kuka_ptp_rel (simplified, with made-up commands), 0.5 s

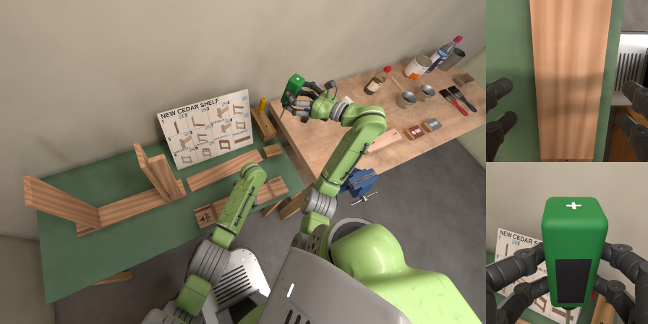R joints 46 5 64 82 104 -120 100, 554 -369 488, 86 38 -33, 42 -91 3, 34, tips 19 -21 144, 18 29 147, -18 28 147, -18 -22 143. L joints -50 0 74 19 38 -115 87, 390 -169 73, -1 1 -100, -100 2 1, 101, tips 18 59 147, 18 -59 147, -18 -58 147, -18 58 146. Torso joints 756. Base. Camera 175 56 1035, 35 -27 -90, -41 -90 11

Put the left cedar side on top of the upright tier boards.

R: PTP_REL {A1 -0.02, A2 -0.04, A3 0.03, A4 0.05, A5 -0.01, A6 -0.01, A7 0.03}
R: GRIP(19.4)
L: PTP_REL {A1 -0.71, A2 2.79, A3 -8.81, A4 -0.03, A5 -4.33, A6 8.62, A7 -3.64}
L: GRIP(101.6)
